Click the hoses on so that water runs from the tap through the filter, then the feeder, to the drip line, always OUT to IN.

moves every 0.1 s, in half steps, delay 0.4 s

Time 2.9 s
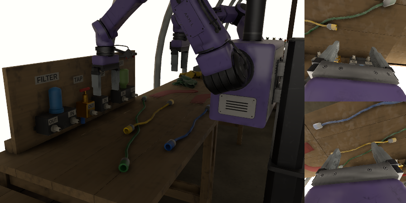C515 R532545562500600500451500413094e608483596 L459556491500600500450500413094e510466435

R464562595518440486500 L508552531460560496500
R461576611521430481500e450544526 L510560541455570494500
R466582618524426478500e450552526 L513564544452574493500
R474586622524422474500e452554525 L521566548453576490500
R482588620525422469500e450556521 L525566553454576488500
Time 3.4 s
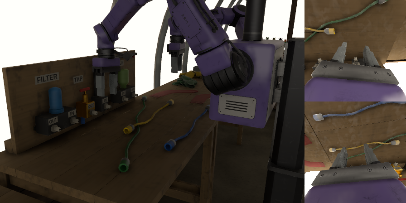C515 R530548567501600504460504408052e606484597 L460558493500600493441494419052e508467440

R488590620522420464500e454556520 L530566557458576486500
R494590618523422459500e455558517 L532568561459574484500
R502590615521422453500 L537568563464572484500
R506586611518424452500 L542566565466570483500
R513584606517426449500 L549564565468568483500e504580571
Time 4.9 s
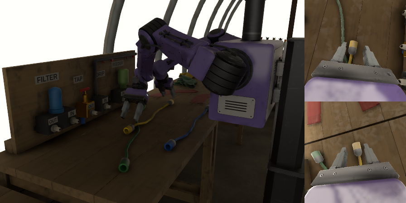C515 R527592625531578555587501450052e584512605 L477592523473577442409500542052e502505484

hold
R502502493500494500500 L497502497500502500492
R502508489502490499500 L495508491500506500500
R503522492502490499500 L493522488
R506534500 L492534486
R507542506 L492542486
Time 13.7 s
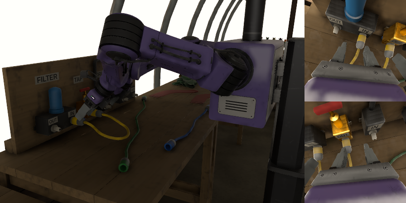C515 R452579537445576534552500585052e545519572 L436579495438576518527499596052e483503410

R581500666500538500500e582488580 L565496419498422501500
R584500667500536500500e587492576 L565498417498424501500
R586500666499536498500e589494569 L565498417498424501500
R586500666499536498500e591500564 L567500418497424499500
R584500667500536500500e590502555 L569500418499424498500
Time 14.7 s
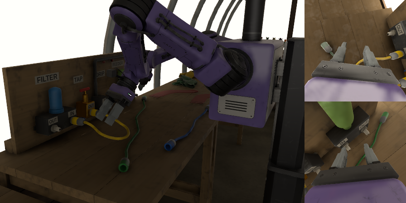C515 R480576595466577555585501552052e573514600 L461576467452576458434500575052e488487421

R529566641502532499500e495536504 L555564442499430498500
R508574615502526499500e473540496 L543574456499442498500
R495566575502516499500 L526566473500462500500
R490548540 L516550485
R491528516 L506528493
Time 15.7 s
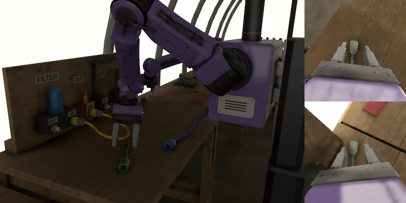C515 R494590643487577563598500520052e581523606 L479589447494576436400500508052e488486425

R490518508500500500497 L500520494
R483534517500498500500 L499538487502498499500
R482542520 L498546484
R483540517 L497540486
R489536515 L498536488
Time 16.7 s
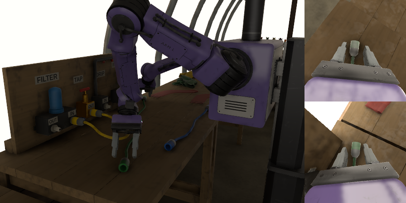C515 R491597646487577563598500520049e576526604 L479597444496577436400500506052e485490426

R501506502500500500460 L499506498500500500460
R501502502500500500460 L502502499500500500460
R501502502500500500490 L502502499500500500490
R500496500500500500490 L502496499500500500490e501502491
R506470498500500500490 L505470496500500500490
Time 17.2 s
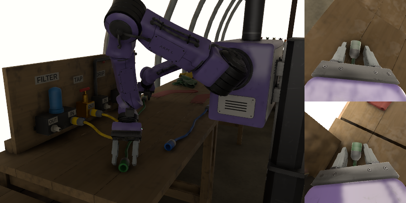C515 R490602647487577563598500520047e574529602 L479602443496577436400500506047e483494427

R513436495e529474514 L512434493
R530392484500498500500e557456525 L527392485500506500500
R543362473500492500500 L538362481500516500500
R546346459500484500500 L528350485498532501500e588414423
R539346444500476500500 L507350495498550501500e589428421
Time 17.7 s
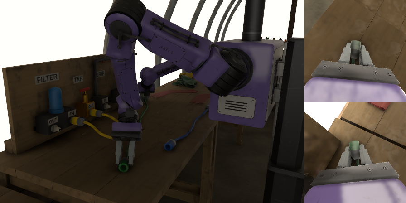C515 R490602647487577563598500520029e574528603 L479602443496577436400500506029e484494426

R522370434500470500500 L476374511497564499500e569458428
R504398426502466499500 L450400526497572499500e544486436
R491434422501464497500 L429434538498578501500e515514445
R482460419501464497500 L419460546498580501500e492536447
R478480414499464498500 L414480550499580503500e477556447
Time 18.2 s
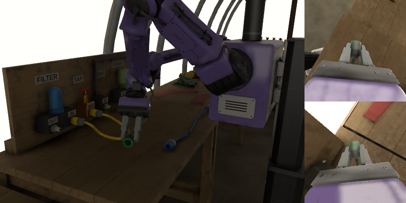C515 R496578642482577562596501527029e588518608 L483578441487577438402499519029e497479413

R477490412500464500500 L412492551499580503500
R474496411498462501500 L409496554501580502500
R472498410498462501500 L406498558501580502500
R468500412498462501500e491504499 L403500561501580502500
R466500412500464500500 L400500564501580502500
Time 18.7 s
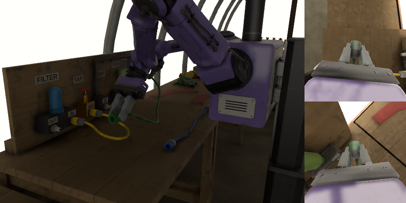C515 R495565628470576557588500548029e595514609 L472565447460577451423501564029e501481402

R464500413500464500500 L399500567501580502500
R462502414500464500500 L397500567501580502500
R462508414500462500500 L397508567501580502500e492568469
R461524416500462500500 L399522567503582501500e491560482
R461558421500462500500 L403558565503580501500e484554493
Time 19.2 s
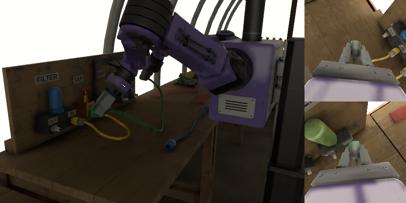C515 R490564611457577547574500567029e594513608 L454564458440577477465501594029e496495392

R464594430500466500500 L412592560503576501500
R472616444498472501500e466550496 L431618548503562501500
R481622462498480501500e471552496 L454622535503544501500
R489598478e480546497 L476600520
R498568488e487534499 L491570510501512502500
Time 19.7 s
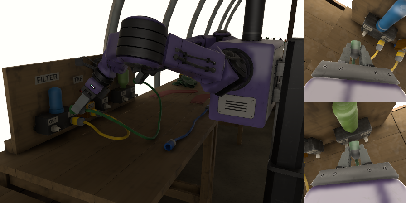C515 R483567594447576536555500583029e589514607 L435567471437577510516500599029e494507387

R500536496 L499540503
hold
hold
hold
hold
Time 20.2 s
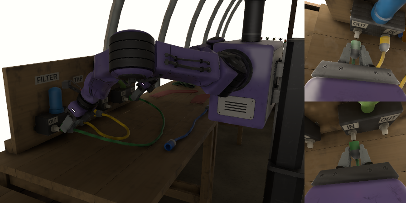C515 R479587587442577528544500590029e583522606 L425587478442577528543500590029e489513392

hold
R499498503500504500500 L493496505500502500500
R493494505500506500500 L486494508
R486494508 L478494511
R480496510 L475498512500502500500
R477498513 L475498512
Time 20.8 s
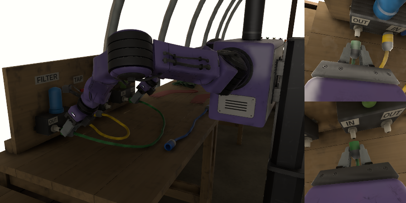C515 R479589587442577528544500590029e583524607 L425589478442577528544500590029e488512392

R479500512 L477500513
R484498508
L491500505
hold
hold
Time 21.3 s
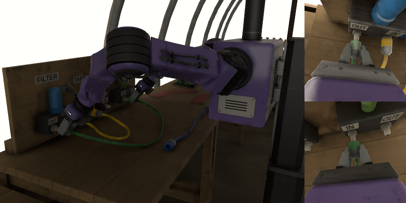C515 R476589588443577529546500589029e581523606 L422589480443577529545500589029e487511395

hold
R488498507 L490498506
R477498513 L478500510
R468498517 L469500514
R462496519 L462500519
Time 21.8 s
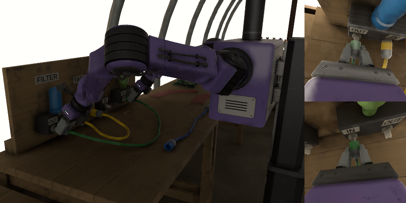C515 R474589589443577529546500589029e580523605 L420589481443577529545500589029e486510397

R459496522 L460500520e487502528
R459496522 L459500522
R459498522 L459500522
R463498521 L466500517
R479498512 L478498510
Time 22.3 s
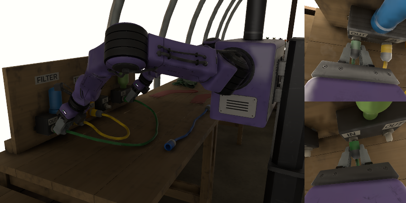C515 R472589590444578529546500589029e577523604 L418589482444578528545500589029e485510400

R491498505 L490498506
R501498502 L498498501
R507498497 L506498498
R509498496e514508508 L507498497
Re510508505 Le504506488
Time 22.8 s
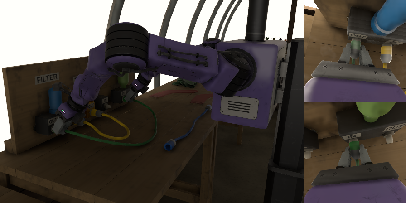C515 R471589591445579528546500589029e575523603 L417589482444578528545500589029e484510402

hold
hold
hold
hold
R506498498500502500523 L504500499500500500523
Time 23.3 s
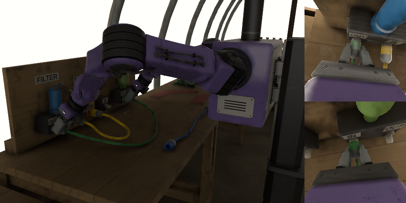C515 R471589591443577529546500589029e578523604 L417589482443577529545500589029e485510400

R504498500 L502500499
R503496501 L502498499
R504496499 L504496499
R516478492500502500500 L516478492500498500500
R537456486500506500500 L536456482500492500500
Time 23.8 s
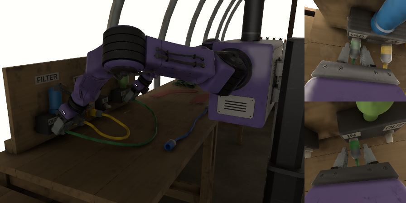C515 R472589590443577529546500589052e578524604 L417589482443577529545500589049e485510399

R566438483501520502500 L565436475500476500500
R589434487500536500500e538464511 L591432474500456500500
R601444500500550500500e535466508 L609442482500440500500
R605460511500558500500e533470507 L613458488500432500500
R606476519502562499500e528476506 L618474495498428501500
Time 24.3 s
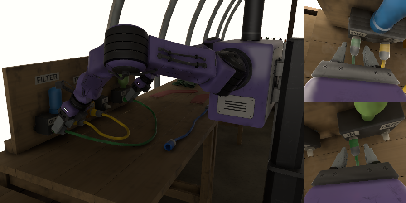C515 R474585589444577531548500588052e579522605 L420585480442577528543500590052e486510397

R610486524502562499500 L623486497498426501500
R614492523501562497500 L630492499498426501500e488418614
R619496525499562498500 L637496499498426501500e497416630
R621500524499562498500 L641498499498426501500e509416640
R623502523500564500500 L644498500498426501500e523416650
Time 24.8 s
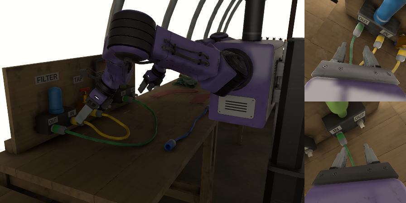C515 R491576589454576545571501571052e587516607 L438576478437577507511499599052e489503397

R625500523502564499500 L646500500498426501500e537422651
R624500521502564499500 L646500501498426501500e549432644
R624500521501562497500 L646500501497426499500e556442635
R623502519501562497500 L647500503497426499500e559454621
R620504518499562498500 L643504505499424498500e559466608
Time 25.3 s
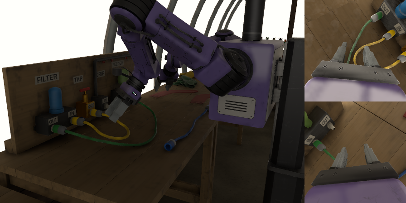C515 R516575594478577560594501534052e593512608 L466575478442577475459499591052e488487420

R615508516499562498500 L639508504499426498500e554478595
R599514513499558498500 L622514504499432498500e543490578
R581516510501552497500 L600516504499440498500e530498561
R553518505501538497500 L570518503499456498500
R533516502501524497500 L541518501500472500500
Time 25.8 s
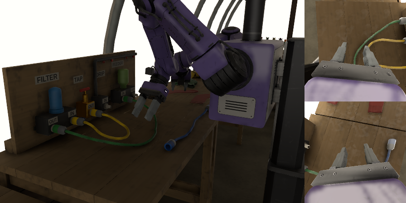C515 R539576598503576564600501494052e602509609 L493575478460577450422500562052e498476445

L520514501500486500500
hold
R503502501500502500500 L504502500
hold
hold
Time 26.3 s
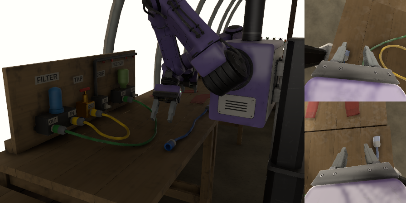C515 R551579600521576561594500467052e606507608 L509578479478577440406500535052e504475457

hold
B499500499
B494500489
B485500472
R506498498 B477501456
R510498498 B475501453
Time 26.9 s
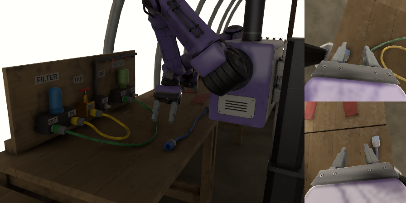C515 R552579600522576561594500466052e606507608 L510579479479577439406500533052e504475458

L506498499 B481501465
B491500485
R488502499
hold
R494500501
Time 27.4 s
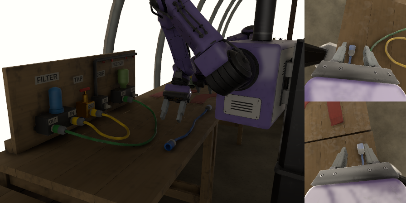C515 R575579599529576558589500455052e626507602 L519579484472577442410500543052e510475463

R504498500
hold
hold
hold
hold
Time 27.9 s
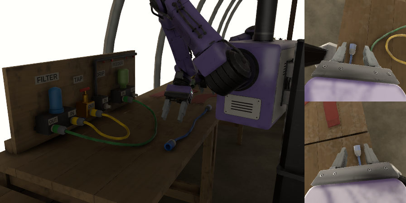C515 R576579599530576558589500454052e631507600 L519579485472577442410500545052e511475464

hold
hold
R503530501 L501530497
R502562504 L497562495500498500500
R503590505498498501500 L496590493
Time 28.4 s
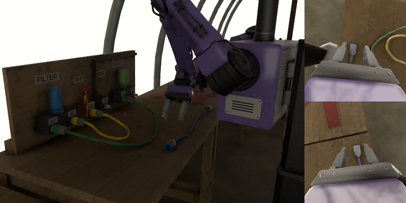C515 R576579599530576558589500454052e631507600 L519579484471577442410500545052e511475464

R504600507e483550511 L495600491e478562553
R506592511e488550511 L496592488500498500500e479560545
R508580511 L497580486e478554535
R507560512 L494562485
R506544511 L496546488
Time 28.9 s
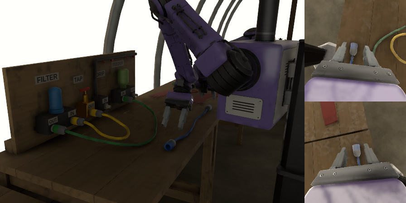C515 R577588599530576557589500454052e629510601 L519588484472576442410500544052e510479468

R504528507 L496528493
R502516504500498500460 L498516496502500499460
R502506499500500500460 L499506498502500499460
R500502500500500500460 L499502498500500500463
R500500500500500500490
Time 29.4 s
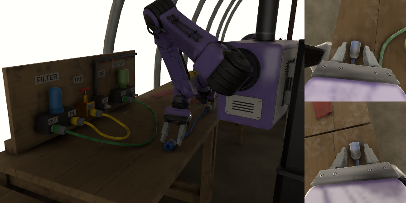C515 R578601601529577557589500455052e627517603 L518601481472576441410500543052e507489475

R500494500500500500490 L499496498
R500470500500500500490 L499472498
R497438499500498500500 L498438501500502500500
R485400501500484500500e542470493 L492400511500516500500e515432444
R470376503500468500500e549470490 L480376522500532500500e519422431
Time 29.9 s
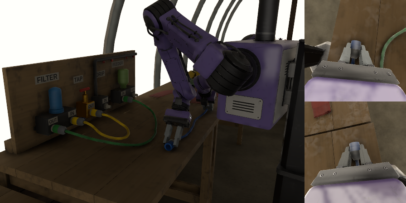C515 R578603601529577557589500455029e627518603 L518602481472576442410500543028e506490476

R444380505500452500500e538478491 L463380545500550500500e515436435
R418400508502440499500 L446400565500560500500e508456448
R394432509502432499500 L432432584498568501500e495484469
R377458512503430501500 L421458597499572503500e480506484
R366478513501428502500 L413478608501572502500e468524492
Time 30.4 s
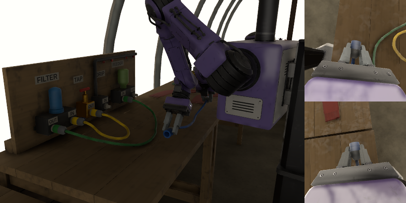C515 R575588602523577559593500464029e632514602 L516588483467577445414500551028e508482469

R359490512501428502500 L410490612501572502500e456538494
R354496511501426502500 L407496618501572502500e448548492
R346498510501426502500 L403498620501574502500
R342500510499426503500 L399500625501574502500
R338500512499426503500 L396500627500574500500e439568479
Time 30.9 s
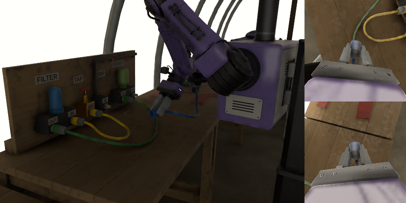C515 R555577604497577564600500506029e631513602 L503577499447577464444500583028e507478462

R337500513499426503500 L395500629502574499500e440574478
R335502514501426502500 L395504629503574501500e442580477
R337514513501426502500 L396516627503574501500e448584483
R343530512501428502500 L399532620501572502500e456586490
R365550511499436503500 L411552605501564502500e465586498
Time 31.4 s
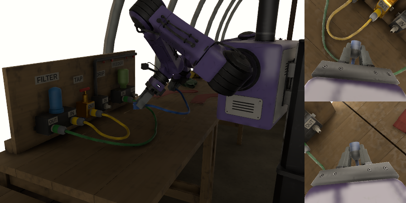C515 R526577606468577555586500551029e622514602 L484576523436577492489501599028e497488461

R393564508500448504500 L430566585503554501500e474578503
R432562505500464504500 L455562556503536501500e483562507
R464550501 L478548530
L492530511
R497516499
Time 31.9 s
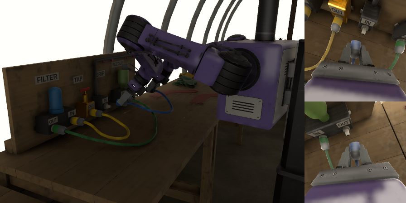C515 R497581608447577535555499584029e608518601 L465581546440577520533501594028e487503458

hold
hold
hold
hold
R493500504499500498500 L495498503
